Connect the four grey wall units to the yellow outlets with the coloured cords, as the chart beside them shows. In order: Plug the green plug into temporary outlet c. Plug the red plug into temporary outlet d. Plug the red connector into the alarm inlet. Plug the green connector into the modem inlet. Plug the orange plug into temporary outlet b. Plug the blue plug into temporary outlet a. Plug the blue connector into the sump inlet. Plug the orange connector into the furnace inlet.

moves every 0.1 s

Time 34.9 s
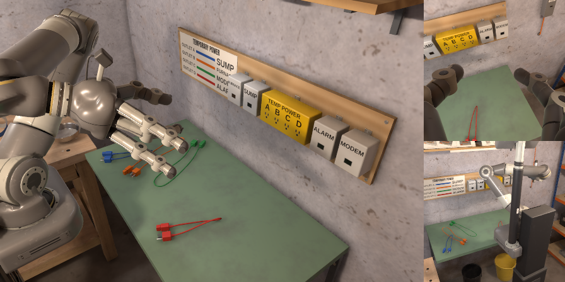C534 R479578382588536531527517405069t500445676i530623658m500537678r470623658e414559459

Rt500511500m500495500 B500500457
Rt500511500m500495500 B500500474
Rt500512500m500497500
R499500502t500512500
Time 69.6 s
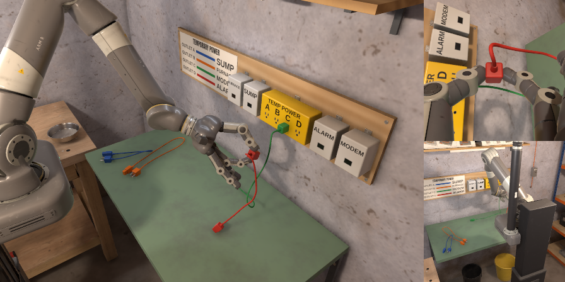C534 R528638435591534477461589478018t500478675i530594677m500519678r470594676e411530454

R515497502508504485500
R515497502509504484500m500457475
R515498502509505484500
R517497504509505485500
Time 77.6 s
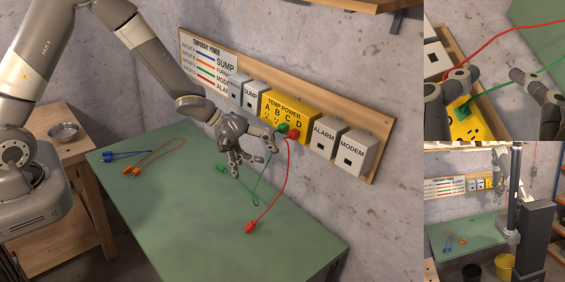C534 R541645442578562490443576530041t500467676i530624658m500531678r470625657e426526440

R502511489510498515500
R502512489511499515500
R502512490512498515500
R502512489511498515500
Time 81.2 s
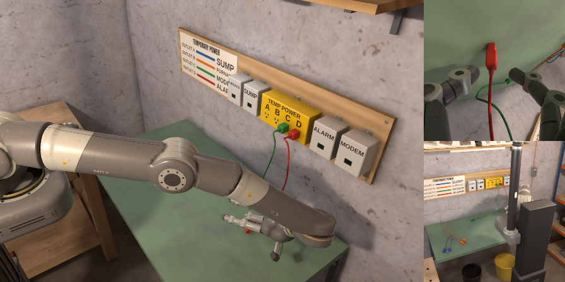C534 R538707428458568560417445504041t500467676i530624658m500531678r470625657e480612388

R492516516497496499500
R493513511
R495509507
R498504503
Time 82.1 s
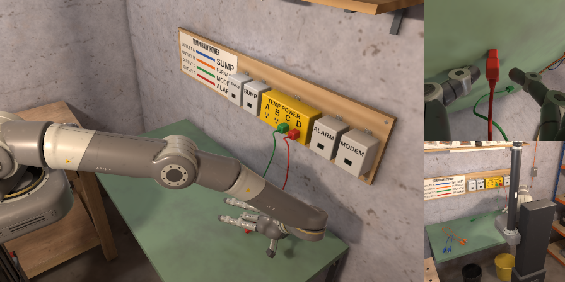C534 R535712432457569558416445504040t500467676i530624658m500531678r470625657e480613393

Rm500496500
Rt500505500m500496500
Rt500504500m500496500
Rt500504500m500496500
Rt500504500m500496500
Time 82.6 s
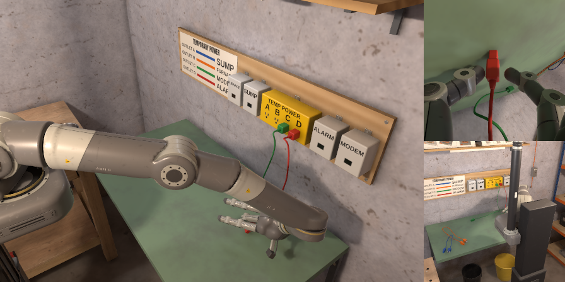C534 R535712432457569558416445504026t500475676i530624658m500524678r470625657e480613393

Rt500504500m500496500
Rt500504500m500496500
Rt500504500m500496500
Rt500504500m500496500
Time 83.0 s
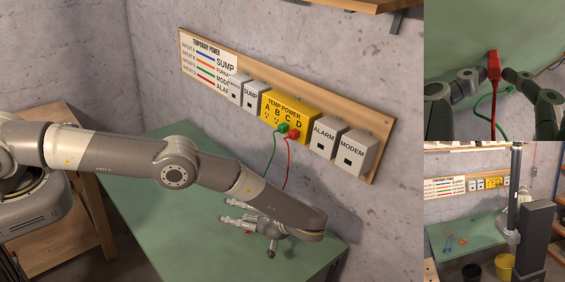C534 R535712432457569558416445504018t500479676i530624658m500520678r470625657e480613393

R500499500t500504500m500496500
R500493499t500499500m500499500
R501485498t500510496i500499501m500483493r500498502e502484495
R502474497501500499500t500521490i500496504m500467483r500495505
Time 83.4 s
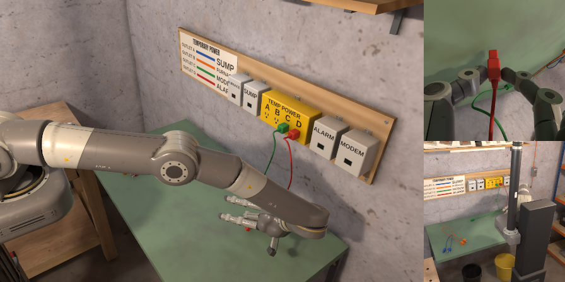C534 R536708432457569558416445504013t500480675i530623658m500517677r470624658e481610392

R502466495501499498500t500529485i500492507m500458475r500491508
R502462493503498493500i500491507r500491507
R500463492505498488500t500528486i500492506m500459476r500492506
R497472491506498485500i500492506r500492506
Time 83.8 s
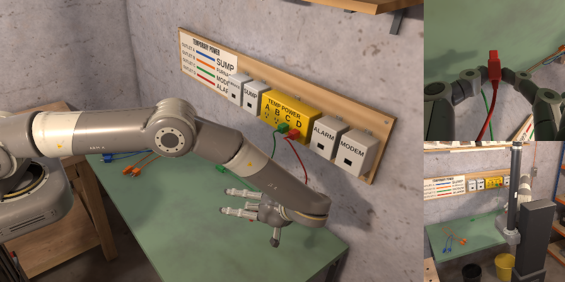C534 R536692429466571562410457499011t500482674i530613666m500517677r470614666e481588390

R496482491506497483500i500492505r500492505
R496488491506497483500i500492505r500492505
R497488492507497483500i500496502
R496488492507497483500i500495503r500494503
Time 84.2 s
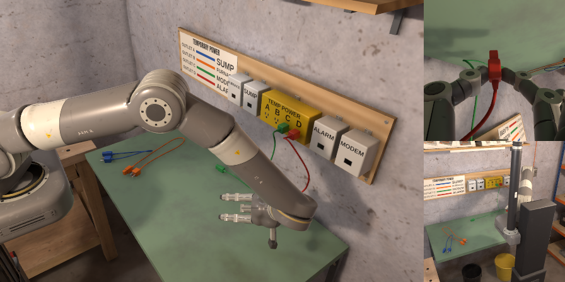C534 R535687425482571568402483492011t500482674i530606671m500517677r470605671e477571387

R497487492506497483500i500495503r500494503
R498486493506497483500
R499485493506497485500i500497502r500494503
R500490495504498491500
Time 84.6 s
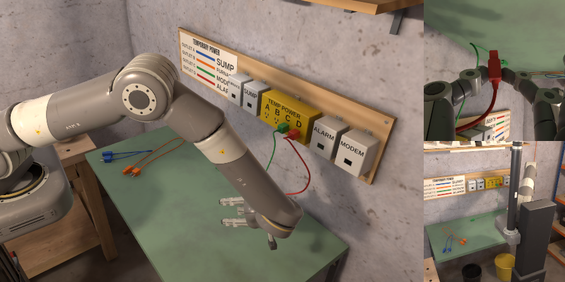C534 R535681422496568573401507487011t500482674i530601674m500517677r470599675e473561381

hold
Ri500500499r500497501
R500500501
hold
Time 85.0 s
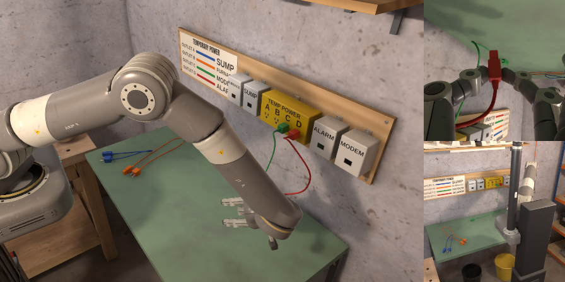C534 R535680422496567574401508487011t500482674i530600674m500517677r470595676e472560380

Ri500496501m500458475
R500495498502500496500i500494502
R502486495505499489500e492489484
R503479492506498484500e489486479
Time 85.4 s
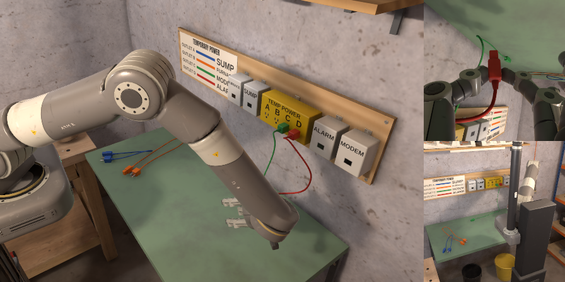C534 R535676421502564577403520487011t500482674i530595676m500517677r470595676e471558377

R503477491507497483500
R503477493507497483500
R504477493507497483500
R504477492507497483500
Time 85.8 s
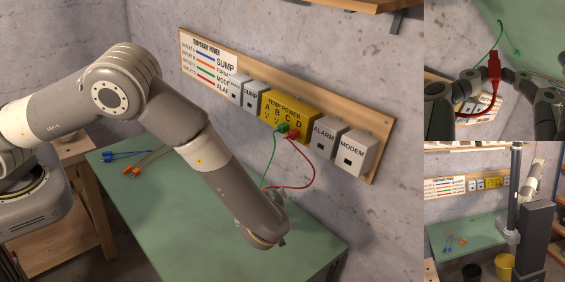C534 R537666417514554583412546486011t500482674i530595676m500517677r470595676e466553369

R504477492507497483500
R504478492507498483500
R505478492507498483500
R505478492507497483500
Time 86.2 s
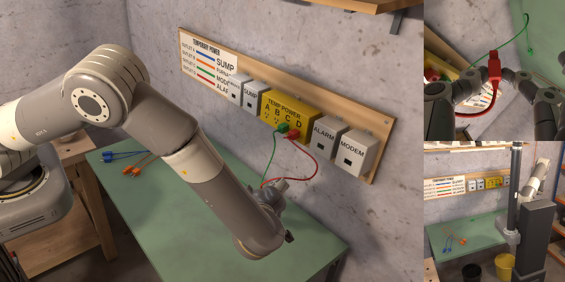C534 R540656414524540588428568488011t500482674i530595676m500517677r470595676e462551361

R504478493508497483500
R506479494508497483500
R508481496507497483500
R511483499507497482500
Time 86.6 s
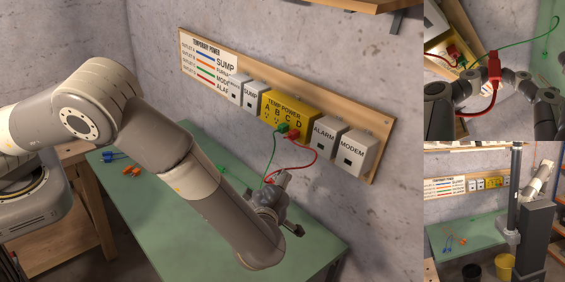C534 R543647412528524593448585493011t500482674i530595676m500517677r470595676e460553353

R513485501508498482500
R514487503508498483500
R515487504507497483500
R517487506507497483500
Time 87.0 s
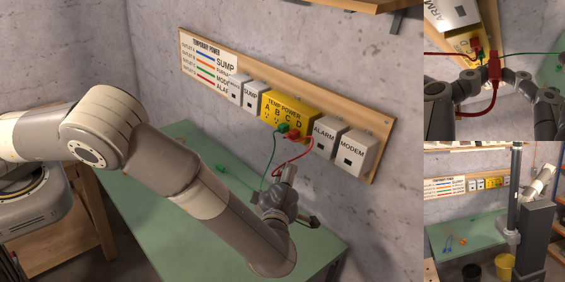C534 R549640414527506596473596501011t500482674i530595676m500517677r470595676e462562348

R520487507507498483500
R524487511506498485500
R530488517505499490500
R530490519503499494500
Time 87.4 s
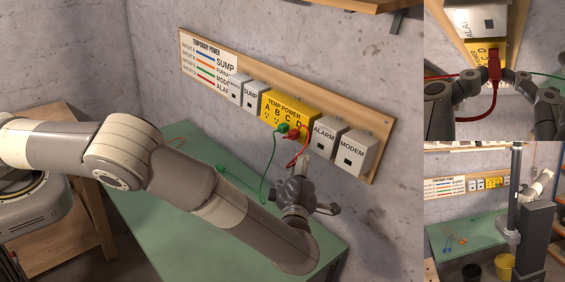C534 R561634419524493597492599509011t500482674i530595676m500517677r470595676e468574349

R524493516
R514496510
R505498504
hold
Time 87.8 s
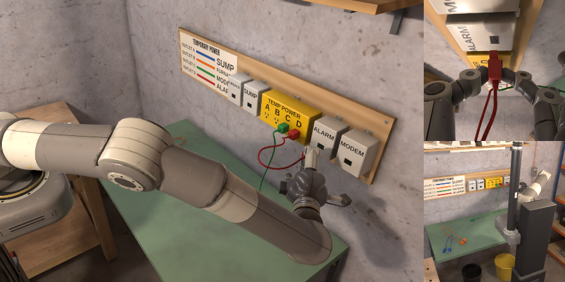C534 R566633423524493597493599509011t500482674i530595676m500517677r470595676e471578354

R500500500
R500500500500501500500
hold
hold
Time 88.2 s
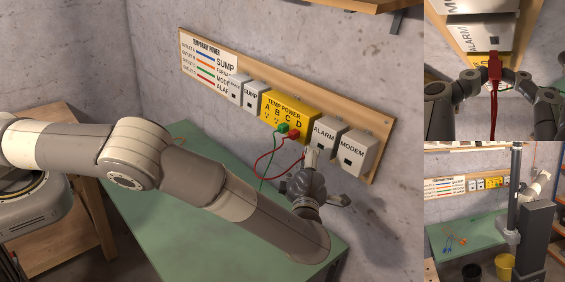C534 R566633423525493597493599509011t500482674i530595676m500517677r470595676e471578354

hold
hold
hold
hold
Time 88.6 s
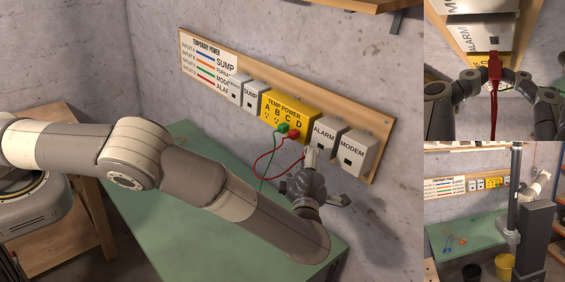C534 R566633423525493597493599509011t500482674i530595676m500517677r470595676e471578354

hold
hold
hold
R502499501499500501500
R503499502498500501500
